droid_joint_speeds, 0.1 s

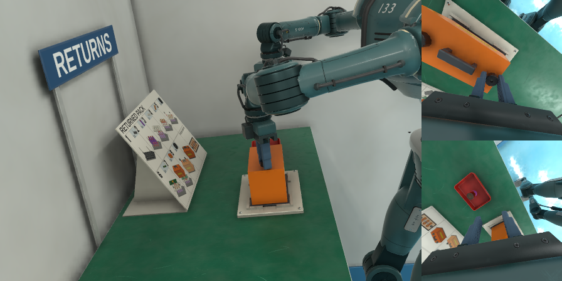R joints 62 74 -61 122 -96 95 -24, 366 -319 210, 0 0 -100, -94 34 0, 45. L joints 83 11 -99 92 83 -80 -79, 413 -21 130, -1 0 -100, -33 95 0, 25. Torso joints 459. Base. Camera 366 1053 593, 16 -93 -34, -98 -11 -15

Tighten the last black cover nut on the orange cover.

[0.00, 0.00, 0.00, 0.00, 0.01, 0.00, 0.00, 0.59, 0.14, -0.07, -0.16, -0.08, 0.21, 0.08, -2.26, 0.85, -0.003, 0.000, 0.000, 0.00]
